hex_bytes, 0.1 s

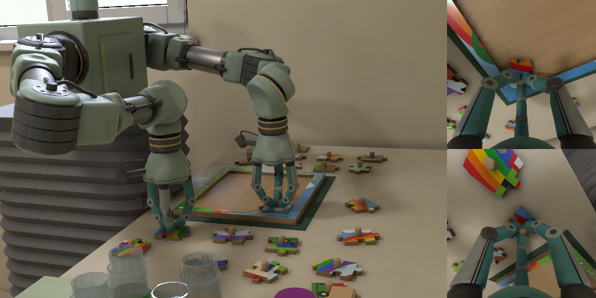R -123 417 1083, 0 100 0, 10 0 100, 9, tips 0 -11 147, 11 7 147, -11 7 147. L 92 406 1165, 3 100 8, 23 -8 97, 7, tips 0 10 146, 10 -5 146, -11 -6 146. Base. Camera 439, -1 24 97, 100 5 0

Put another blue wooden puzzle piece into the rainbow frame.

8018007F8800800800FFF80081D7E17CA7D97DD8367E07DD8007FA80B800800800FFF80082D81383A7E681A7C67E681A800800800
